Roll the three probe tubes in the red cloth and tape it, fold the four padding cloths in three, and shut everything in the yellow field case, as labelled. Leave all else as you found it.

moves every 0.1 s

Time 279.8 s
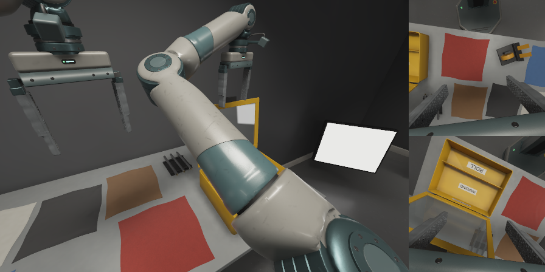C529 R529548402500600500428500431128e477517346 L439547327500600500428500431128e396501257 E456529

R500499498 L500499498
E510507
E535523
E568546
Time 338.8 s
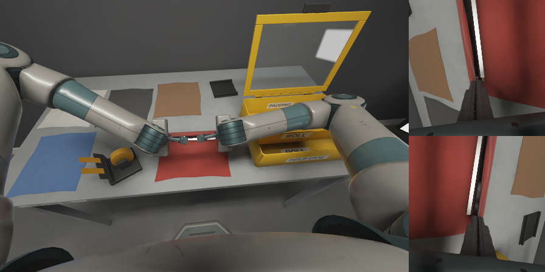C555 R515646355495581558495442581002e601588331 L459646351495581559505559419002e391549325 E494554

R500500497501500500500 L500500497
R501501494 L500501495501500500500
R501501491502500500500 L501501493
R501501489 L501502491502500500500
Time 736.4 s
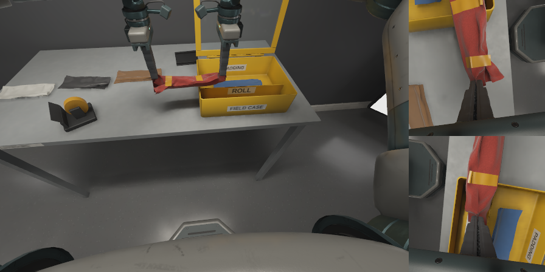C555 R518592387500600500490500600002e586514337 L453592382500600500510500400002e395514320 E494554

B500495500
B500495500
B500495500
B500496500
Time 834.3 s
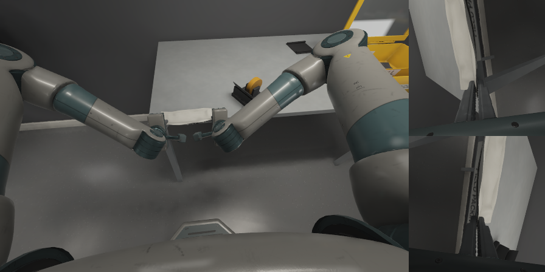C555 R511634368492560580494420560004e583553345 L457634363493561579506580440004e391550326 E494554

hold
hold
hold
R501499498 L500498499
R501493499 L500492499
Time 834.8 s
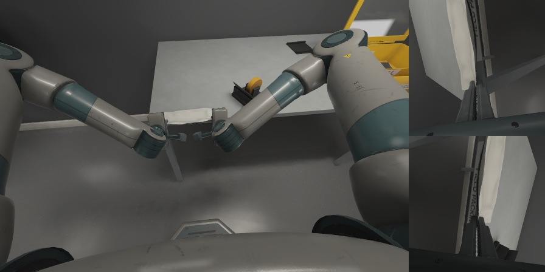C555 R511634368492560579494420560004e583553345 L457634362493561579506579439004e391550326 E494554

R501483501496500500500 L499481501498500501500
R500472504495500500500 L499469505497500500500e492468494
R499461513494500500500e513457494 L498460514494500500500e489454490
R498455522492500499500 L498455523492500499500e487447486
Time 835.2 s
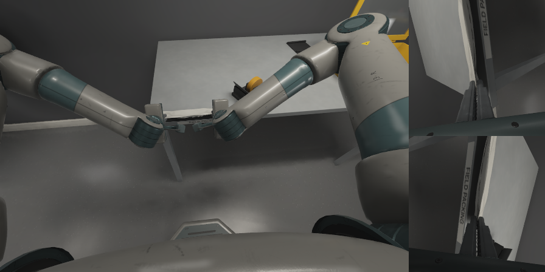C555 R510625370492564576494423564003e586545344 L457625364493564576506576436004e389541324 E494554

R497453530491501499500 L497452530491500499500e486446483
R496453533491501499500 L496452534491500499500e488449482
R496453534491500499500 L496452535491500499500e491454483
R496452534492500500500 L496453535492500499500e494458484
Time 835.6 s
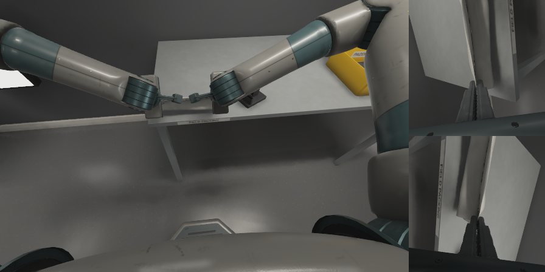C555 R510611380494572569493430571003e590529341 L455611375493572569507570428004e386525319 E494554

R496453535492500500500 L497453536492501499500e498463486
R496455536492500500500 L497455537492501499500e501468488
R495457538492500500500 L497457539492501499500e504473491
R495460540492500499500 L496460541493500498500e507479495
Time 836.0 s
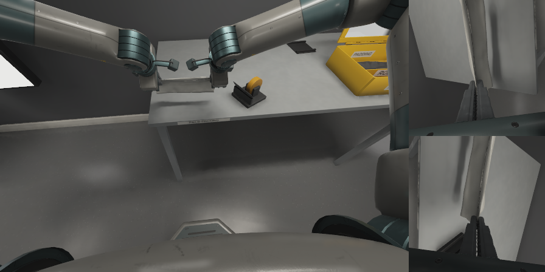C555 R508598392494578563493437577003e591518337 L454598387494578562507563422004e386514315 E494554

R495463542493500500500 L495463542493500499500
R495466544493500500500 L495466544493500499500
R495469546493500500500 L495469547493501499500
R495472548493500500500 L495472548493501499500
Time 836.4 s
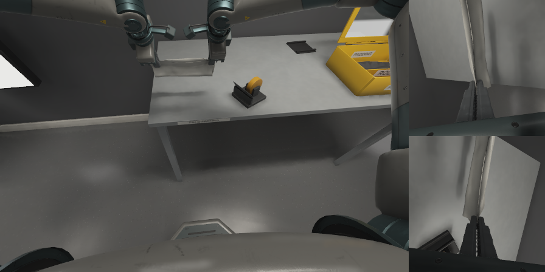C555 R507588406495583556493444582003e588513336 L453588401495583556507556418004e389509315 E494554

R495476546493500499500 L495476547494501499500
R496480542494501499500 L496480543495500499500
R496484532 L497485533496500500500
R498489523498500500500 L498490523497500500500
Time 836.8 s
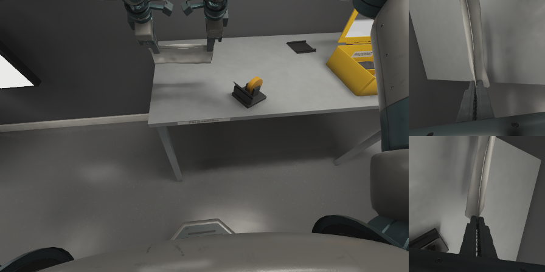C555 R506582419496586550493450586003e581514338 L452582414496586551507551414004e395511318 E494554

R498493512499500500500 L499493512
R500496505
hold
hold
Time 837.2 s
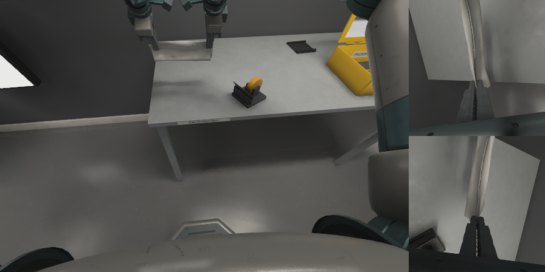C555 R505581421496587550493450586003e578514339 L451581417496587550507550414004e397511320 E494554

hold
hold
hold
hold
hold
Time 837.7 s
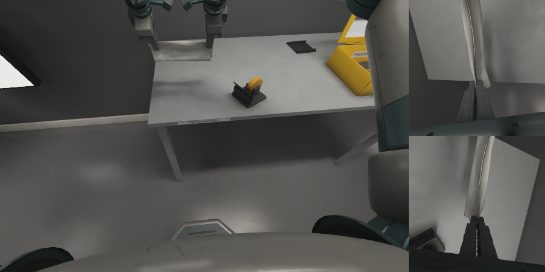C555 R505581421496587550493450586003e578514339 L451581417496587550507550414004e397511320 E494554

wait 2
B500499500
B500495500
B501490500
B501485500
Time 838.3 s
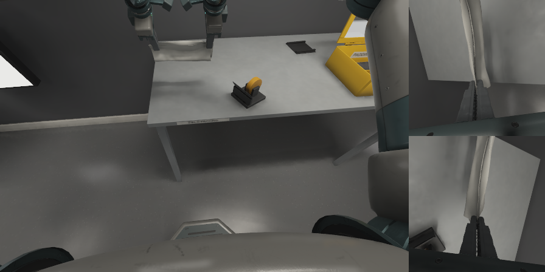C555 R505581421496587550493450586003e579514339 L452581417496587550507550414004e398511320 E494554

B501480500
B502475500
B502470500
L501499499 B502466500
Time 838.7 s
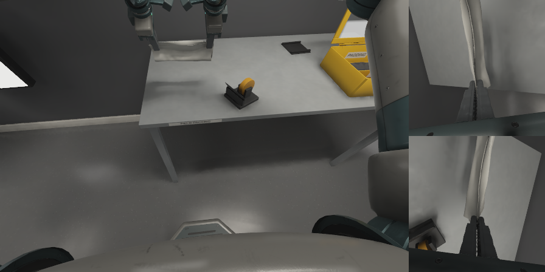C555 R505581421496587550493450586003e580514339 L452581417496587550507550414004e399511320 E494554

B502462500
B503457500
B503453500
B503449500
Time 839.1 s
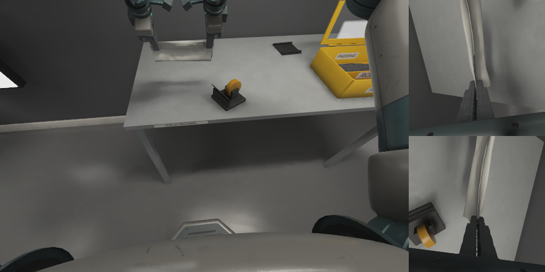C555 R505581421496587550493450586003e581514340 L451581417496587550507550414004e400511320 E494554

B504446500
B504442500
B504439500
B504436500
